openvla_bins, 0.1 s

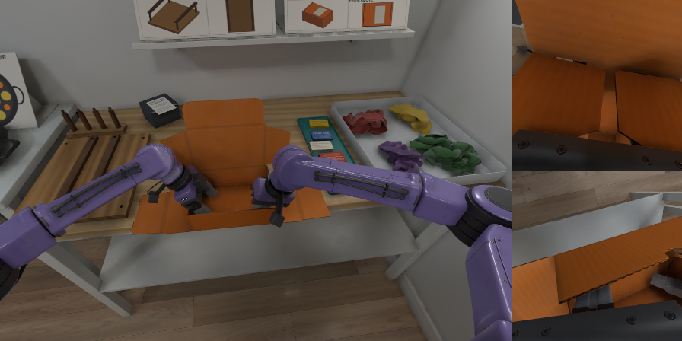R 6 108 664, -35 55 75, -93 -14 -34, 0. L -127 97 696, 49 57 66, -11 -71 69, 76. Base. Head -7 46. Camera 1404, 0 -70 -71

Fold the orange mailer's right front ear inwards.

138 120 136 128 128 128 0 128 128 128 128 128 128 205 128 128 128 128 128
